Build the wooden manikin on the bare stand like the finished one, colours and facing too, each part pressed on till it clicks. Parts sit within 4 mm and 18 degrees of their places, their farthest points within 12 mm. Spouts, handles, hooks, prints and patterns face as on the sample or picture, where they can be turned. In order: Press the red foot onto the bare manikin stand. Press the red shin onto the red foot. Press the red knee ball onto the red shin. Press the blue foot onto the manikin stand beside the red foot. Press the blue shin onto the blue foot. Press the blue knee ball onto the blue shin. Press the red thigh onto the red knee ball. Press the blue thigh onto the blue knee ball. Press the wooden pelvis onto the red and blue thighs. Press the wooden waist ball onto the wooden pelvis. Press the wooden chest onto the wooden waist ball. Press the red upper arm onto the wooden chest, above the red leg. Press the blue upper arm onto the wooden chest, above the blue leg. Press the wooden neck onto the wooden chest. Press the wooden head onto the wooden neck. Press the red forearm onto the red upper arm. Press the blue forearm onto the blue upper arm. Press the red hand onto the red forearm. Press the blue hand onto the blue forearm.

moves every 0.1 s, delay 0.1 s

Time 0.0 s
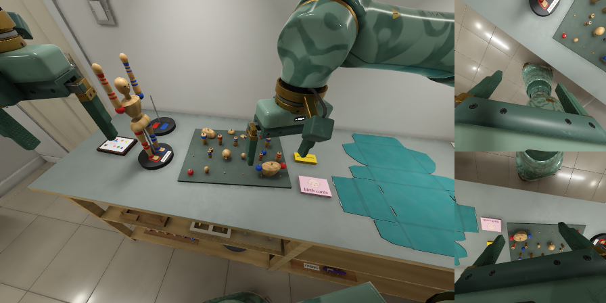C546 R522562309499600500402499481110e594515305 L430543301500600499598500519110e377502255 E489546

hold
R500496499 L500496499e501494497
R500488498e500487496 L500488498e504479491
R500480498501500500500e501477493 L501479498501500500500e506467488
R501475498e501473491 L501475498e507464488
R501477499e500474492 L500477499e507467491
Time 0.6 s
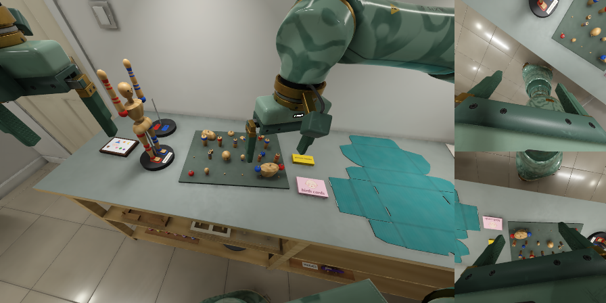C546 R522561311499600501402499481110e594516306 L430542303500600500598500519110e378499254 E489546

R500482501e500478494 L500482501e506473493
R499490502499500500500e499487497 L500490502499500500500e505482496
Re500496499 L500498501e503493499
R500500500
hold
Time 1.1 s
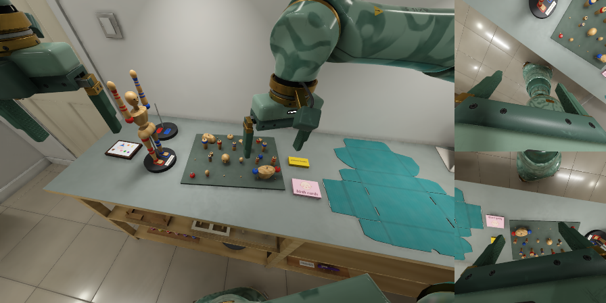C546 R521562314499600500402499481110e593514306 L429543306500600499598500519110e380495254 E489546

hold
hold
B501501500
B503504500
B507509501
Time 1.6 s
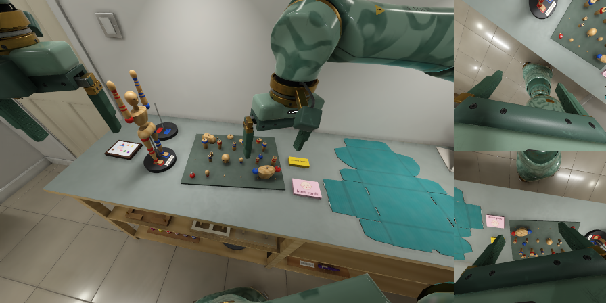C546 R521562314499600500402499481110e593514306 L429543306500600499598500519110e380495254 E489546

B510514501
B514518501
B517521501
B519524501
B521528502
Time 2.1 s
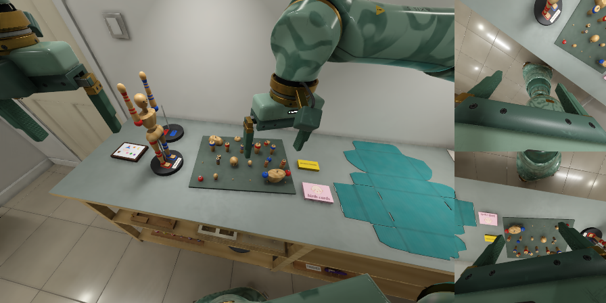C546 R521562314499600500402499481110e594514305 L429543306500600499598500519110e382495254 E489546

B524531502
B525533502
B526534502
B527535502
B528535502
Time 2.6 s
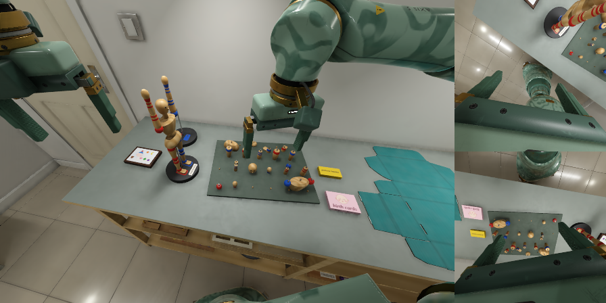C546 R521562314499600500402499481110e595514305 L429543306500600499598500519110e383495253 E489546

B527535502
B526535502
B525533502
B524531502
B521527502
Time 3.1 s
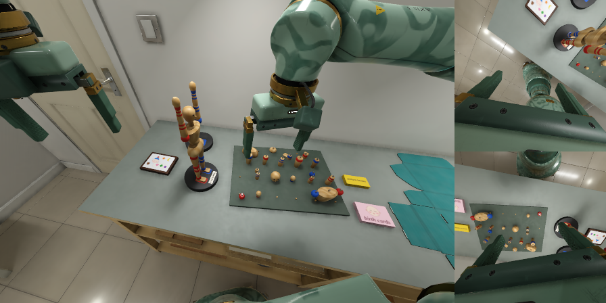C546 R521562314499600500402499481110e595514305 L430543306500600499598500519110e383495254 E489546

B518524502
B516521501
B513517501
B510513501
B507509501
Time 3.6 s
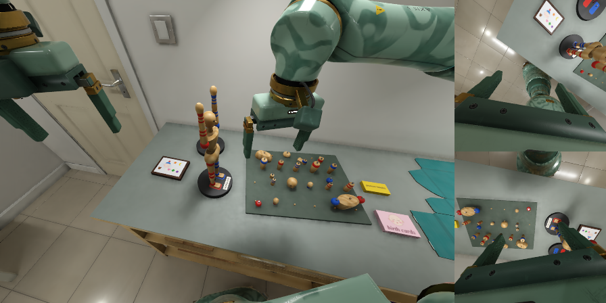C546 R521562314499600500402499481110e594513305 L430543306500600499598500519110e382495254 E489546

hold
hold
hold
hold
hold
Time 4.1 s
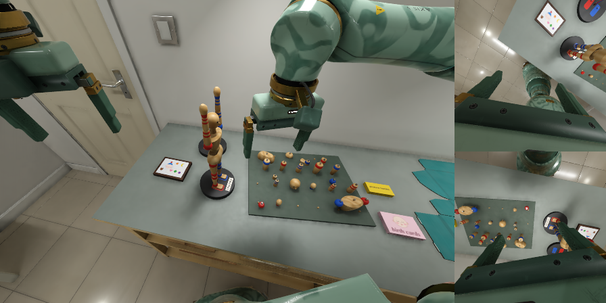C546 R521562314499600500402499481110e593513306 L429543306500600499598500519110e380495254 E489546

E499500
E486499
E458496
E424492
E397489
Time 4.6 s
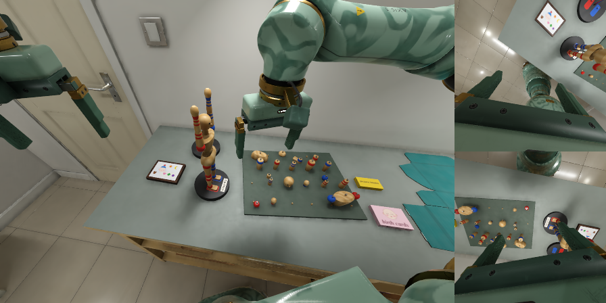C545 R514562316499600500404499473110e586514314 L423543300500600499596500527110e379495244 E484545

E388488
E401490
E432493
hold
hold
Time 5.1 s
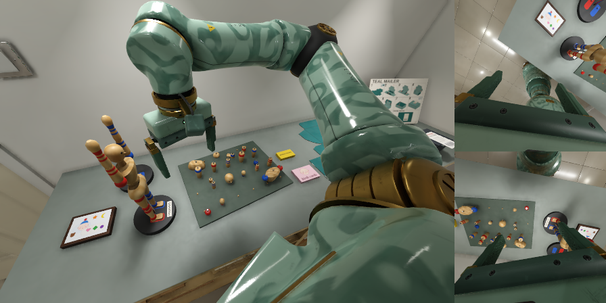C542 R472563314499600500428499431110e537515346 L400544257501600499572500569110e387496187 E456543

hold
hold
hold
hold
R502501504500504500460
R505504509499509499460
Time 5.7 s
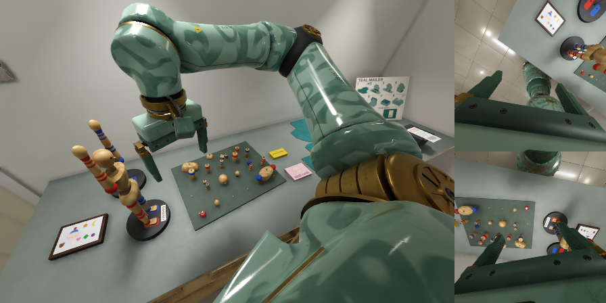C542 R470563313499600500430499429110e533515348 L399544254501600499570500572110e388496184 E454542

R509509518498516498460
R512513526497523498460
R514517533496529498464
R516518536495533498500
R517519537495534498500
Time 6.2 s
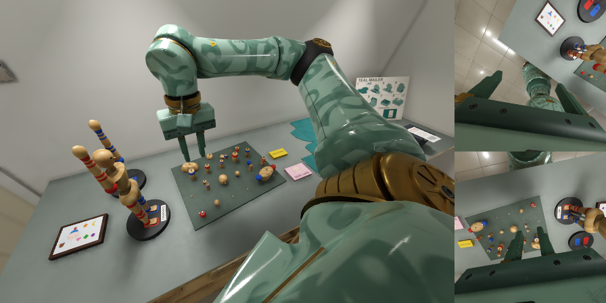C542 R475569324501600495410499456029e542520349 L399544254501600499570500572110e388496184 E454542

R516519537495534499500
R516520538495534499500
R516520538495534500500
R516520538495534501500
R515519538495534502500
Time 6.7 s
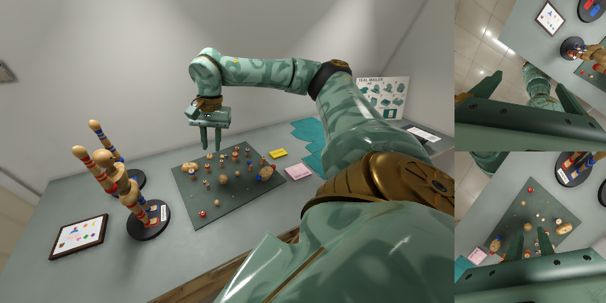C542 R484580346496599484403500523029e557530349 L399544254501600499570500572110e388496184 E454542

R516519538495535502500
R515519538496534503500
R515519538497534504500
R516519539497534504500
R516519539497534504500
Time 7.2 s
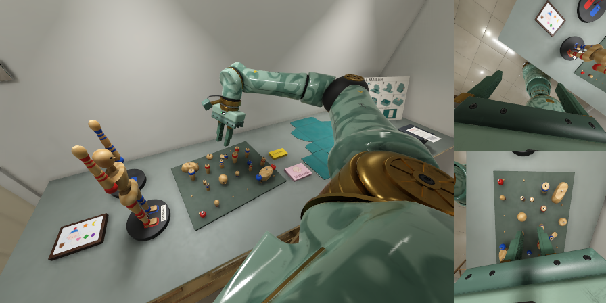C542 R493591366480596483435500576029e568537345 L399544254501600499570500572110e388496184 E454542

R515520539498534505500
R515520539498534505500
R515519539499534506500
R515519538500534506500
R515519538501533505500
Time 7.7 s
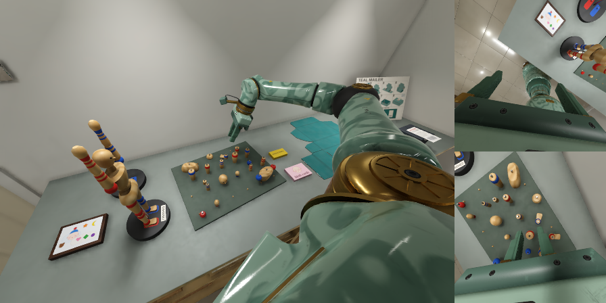C542 R501600385466594494485501599029e575541342 L399544254501600499570500572110e388496184 E454542

R513518533501529504500
R510517527501523504500
R505514517501515503500
R503511508501508501500
R501506502
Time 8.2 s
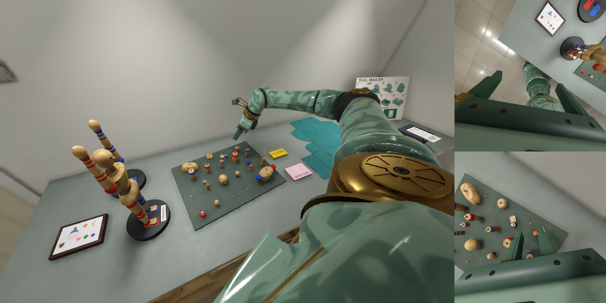C542 R507610400460591512531501595029e576543341 L399544254501600499570500572110e388496184 E454542

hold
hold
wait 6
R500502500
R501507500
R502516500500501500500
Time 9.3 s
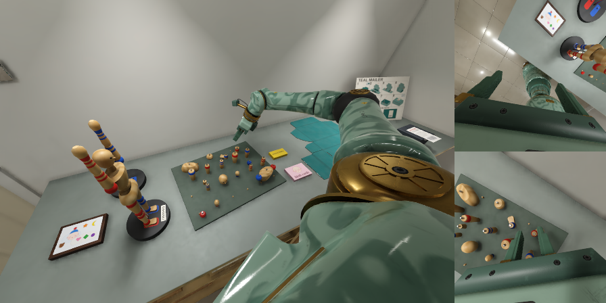C542 R507611401460591514533500594029e576544342 L399544254501600499570500572110e388496184 E454542

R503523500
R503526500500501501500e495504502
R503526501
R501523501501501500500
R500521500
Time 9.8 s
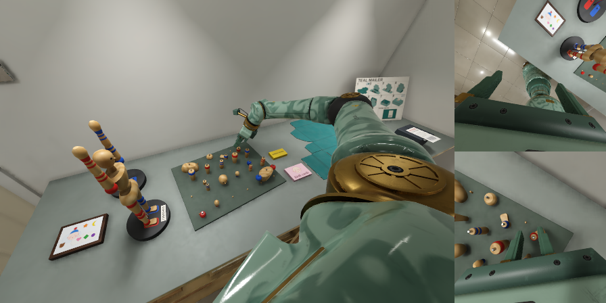C542 R508622401460591514534501594029e574547342 L399544255501600499570500572110e388496184 E454542

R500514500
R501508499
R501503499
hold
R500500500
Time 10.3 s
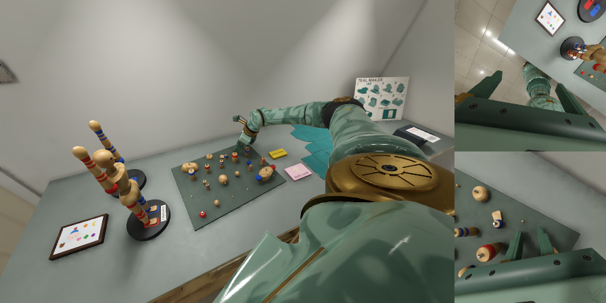C542 R509630401460591515535500594029e572549343 L399544255501600499570500572110e388496184 E454542

hold
R500499500
R500495500
R500491500
R500486499
R500482499
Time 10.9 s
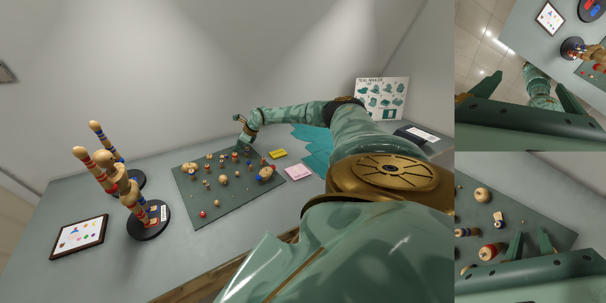C542 R509629401461591515535500594029e573549343 L399544255501600499570500572110e388496184 E454542

R501484500
R501489500
hold
hold
R500500499
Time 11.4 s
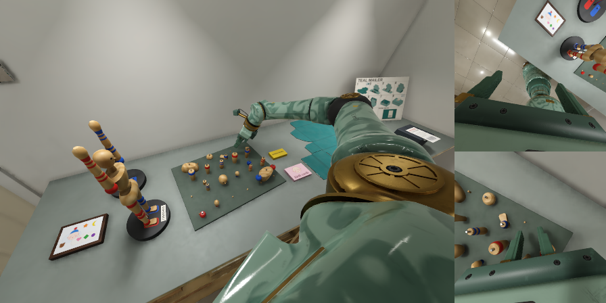C542 R509623401460591515535500594029e574546342 L399544255501600499570500572110e388496184 E454542

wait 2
R505496499
R512492499
R524486499500499500500
R532484499
R530495499
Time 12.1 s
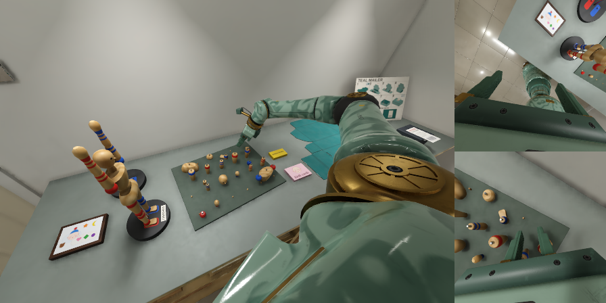C542 R512621401461591515535500594029e578545340 L399544255501600499570500572110e388496184 E454542

R521509499500499501500
R511515499
R504513500
R501507500
hold
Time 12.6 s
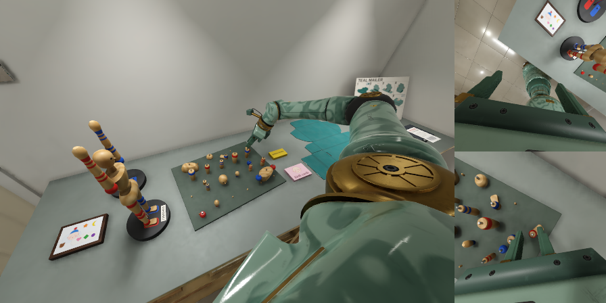C542 R523622401460590514533500594029e583544338 L399544255501600499570500572110e388496184 E454542

R500500499
hold
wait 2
R501503500500498500500
R501507500500497500500
R501513500
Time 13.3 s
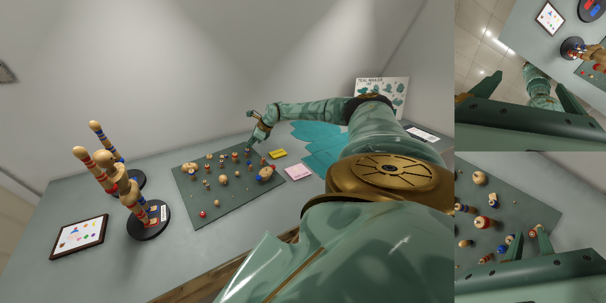C542 R523624401460590514532500595029e582545338 L399544255501600499570500572110e388496184 E454542

R501516500500499500500
R500514500500499500500
R500509500
R500504500
hold
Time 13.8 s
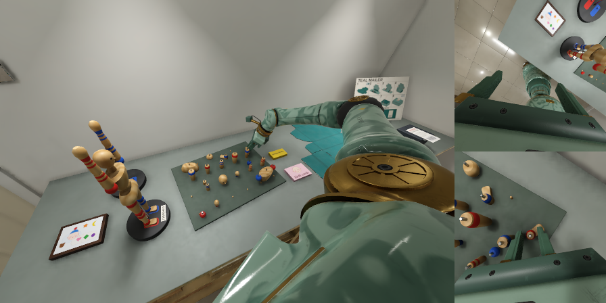C542 R523631401459591513530500595029e580547339 L399544255501600499570500572110e388496184 E454542

hold
hold
R500499499500500500471
hold
hold
R500500500
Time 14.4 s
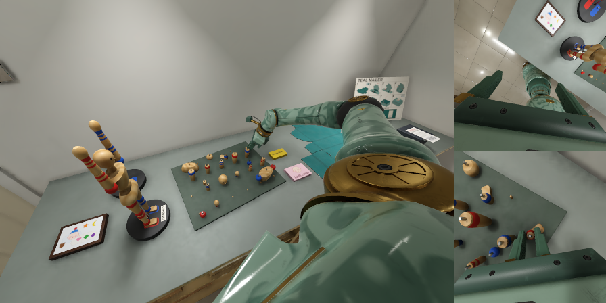C542 R524631401460591513530500595018e579547339 L399544255501600499570500572110e388496184 E454542

R500496500
R500490500
R501477500500502500500
R502463499500504500500
R504453499499512500500
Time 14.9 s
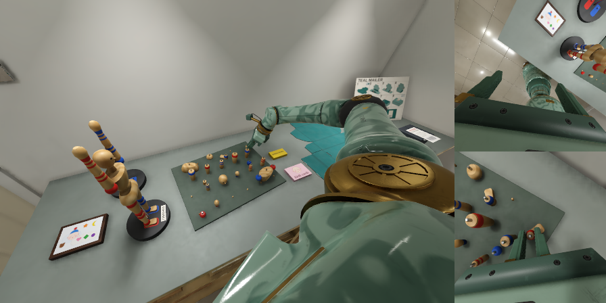C542 R523628401460591513530500595018e581546338 L399544255501600499570500572110e388496184 E454542

R507448499499523500500
R509449500499531499500
R511454500500535499500
R511459500500537500500
R511462500500538500500e506498495
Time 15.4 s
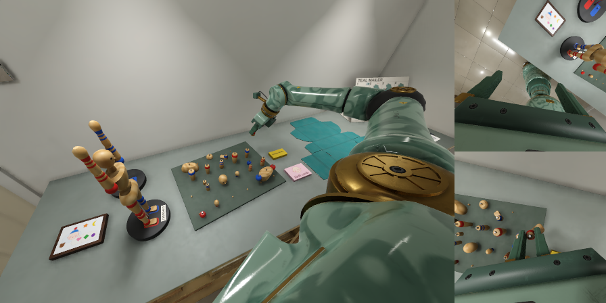C542 R527601401469591528567500574018e591539332 L399544255501600499570500572110e388496184 E454542

R511463500499538500500e501500500
R511464500499538499500e496500504
R510463500499537499500
R511463499500538499500
R510464499500537500500
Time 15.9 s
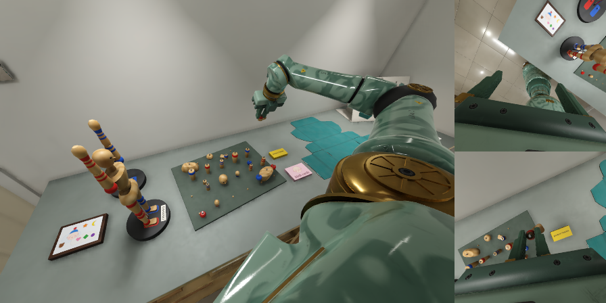C542 R533581401493591542599500515018e591537331 L399544254500600499570500572110e388496184 E454542

R510464499499537500500
R509469499499533500500
R506478499499523499500e483496513
R504486499499515499500e488495509
R503488499499513499500e491491506 Le500500499
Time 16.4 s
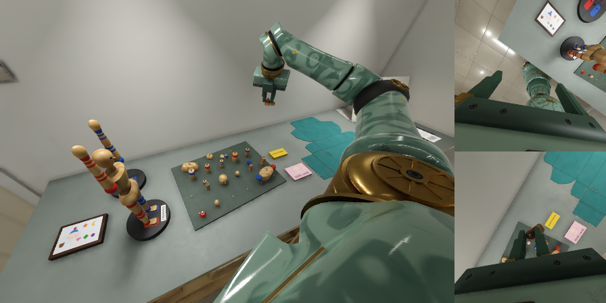C542 R538564400517591539591501458018e583537337 L399544254501600499570500572110e388496184 E454542

R503488499500512500500e493487504 Le500501499
R503486500500513500500e494484503 Le500501500
R505482499500517500500e491480502
R508476499500523500500e488472502
R509471499500528500500e485467502
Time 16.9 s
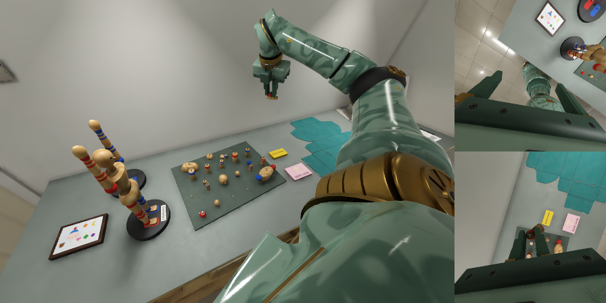C542 R540558400527591533577500437018e579530340 L399544254501600499570500572110e388496184 E454542

R510467498500532499500e480462501
R510465498500534499500e476460500
R509467498500532500500e475461498
R507472498500527500500e477468497
R506480499500519500500e482477497
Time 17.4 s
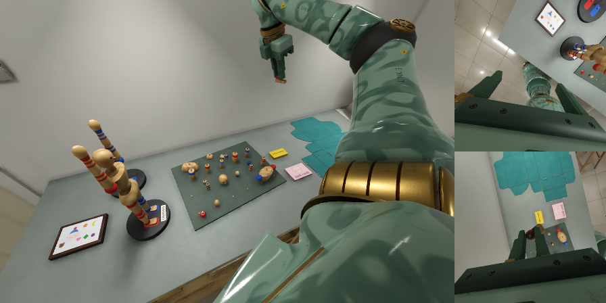C542 R544541400540591513532500405018e569510340 L399544254501600499570500572110e388496184 E454542

R504488499500511500500
R502495500500505500500
R500498500
hold
hold
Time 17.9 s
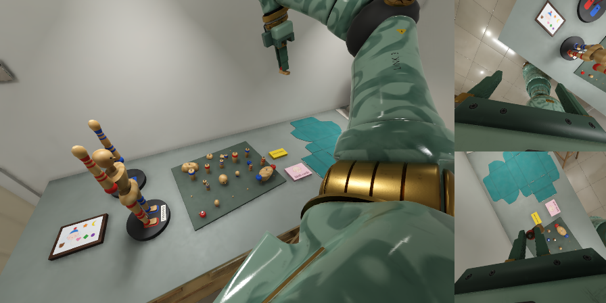C542 R546536399542591505512500401018e563504339 L399544254501600499570500572110e388496184 E454542

hold
hold
R501500500
hold
R501500499
R501500499
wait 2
B501501500
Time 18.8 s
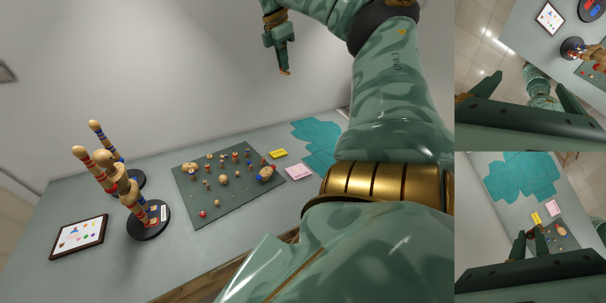C542 R546536399542591505513500401018e564504339 L399544254501600499570500572110e388496184 E454542

B502505500
B505512500
B508518500
B510524500
B512530500
